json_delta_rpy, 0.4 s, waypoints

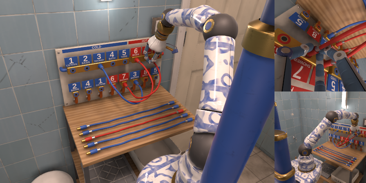R 640 -203 219, 38 7 -92, -19 98 -1, 7, tips 0 -25 145, 4 1 147, -5 2 147. Base. Camera -172 389 675, 71 -46 -54, -52 -85 4

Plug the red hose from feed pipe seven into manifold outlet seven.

{"arm": {"position": {"x": 21.9, "y": -2.8, "z": -0.6}, "rotation": {"roll": -0.1, "pitch": -0.1, "yaw": 0.0}, "grip": 0.37, "thumb": {"thumb_x": 0.0, "thumb_y": 36.7, "thumb_z": -23.7}, "index": {"index_x": -43.5, "index_y": -23.7, "index_z": -57.8}, "middle": {"middle_x": 44.6, "middle_y": -24.6, "middle_z": -58.2}}, "base": {"forward": -0.3, "left": 0.0, "turn_left": 0.0}}
